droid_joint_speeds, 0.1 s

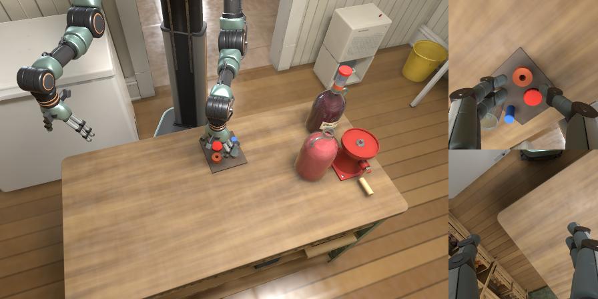R joints 39 -4 61 -4 -100 -88, 613 -198 989, 0 0 -100, 0 100 0, 126, tips 0 -75 146, 12 74 147, -12 74 147. L joints 16 8 77 8 -93 75, 505 297 885, 0 0 -100, -23 -97 0, 47, tips 0 33 146, 12 -31 147, -12 -31 147. Torso joints 880. Base. Camera 1136 420 1824, -56 -8 -82, -20 98 4

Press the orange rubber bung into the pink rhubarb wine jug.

[0.00, 0.00, 0.00, 0.00, 0.00, 0.00, 0.00, 0.000, 0.000, 0.000, 0.000, 0.000, 0.000, 0.000, 0.000, 0.000, 0.00, 0.00, 0.00, 0.00, 0.00, 0.00, 0.63, 0.000, 0.000, 0.000, 0.000, 0.000, 0.000, 0.000, 0.000, 0.000, 0.000, 0.000, 0.000, 0.00]
